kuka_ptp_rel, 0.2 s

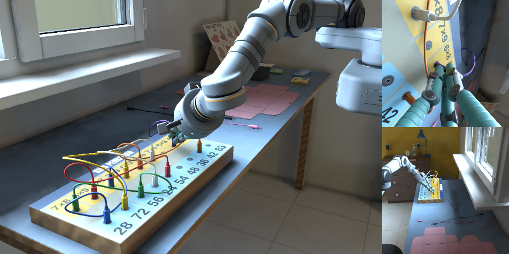R joints 23 -98 80 52 -78 94 142, 518 271 74, 65 -46 -61, 76 46 46, 7. Torso joints 727. Camera 57 1030 430, 45 -82 -35, -88 -48 0

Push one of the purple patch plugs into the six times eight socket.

PTP_REL {A1 0.70, A2 -0.92, A3 -0.51, A4 0.25, A5 -0.40, A6 0.37, A7 0.25}
GRIP(24.4)
SET_torso({t1 1.2})
